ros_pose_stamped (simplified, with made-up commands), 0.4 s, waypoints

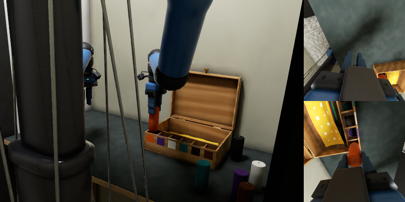R 491 94 188, 0 0 -100, -100 0 0, 43. L 354 366 203, 0 0 -100, 92 -39 0, 18. Base. Camera -446 -421 527, 84 47 -27, 50 -86 4
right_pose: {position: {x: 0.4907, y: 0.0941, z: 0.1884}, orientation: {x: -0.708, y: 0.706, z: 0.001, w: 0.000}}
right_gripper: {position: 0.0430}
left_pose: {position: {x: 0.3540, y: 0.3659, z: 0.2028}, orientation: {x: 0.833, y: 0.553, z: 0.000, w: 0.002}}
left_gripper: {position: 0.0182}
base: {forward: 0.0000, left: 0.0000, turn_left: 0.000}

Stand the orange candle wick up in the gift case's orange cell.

right_pose: {position: {x: 0.4935, y: 0.0926, z: 0.1809}, orientation: {x: -0.705, y: 0.709, z: -0.002, w: 0.002}}
right_gripper: {position: 0.0351}
left_pose: {position: {x: 0.3541, y: 0.3658, z: 0.2028}, orientation: {x: 0.833, y: 0.553, z: 0.000, w: 0.002}}
base: {forward: 0.0000, left: -0.0001, turn_left: 0.000}
